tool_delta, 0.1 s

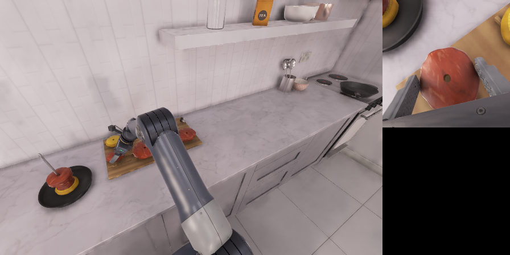R -399 634 552, -64 77 -8, -12 1 99, 79. Base. Camera 701, 0 63 77, 100 0 0

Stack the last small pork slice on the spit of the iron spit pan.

R503501496500500500499 B500500500
